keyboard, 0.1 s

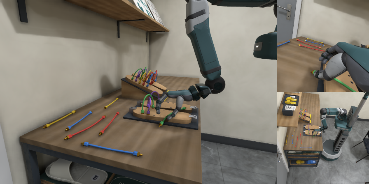R 109 255 639, -50 82 -27, -81 -35 47, 33, tips 15 22 125, 24 71 126, 6 71 126. Base. Camera 307, 0 25 97, 100 -1 0

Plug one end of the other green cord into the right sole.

> a1 f9 s1 j1 x8 thumb -1 -2 2 index 0 -4 1 middle 0 -5 1
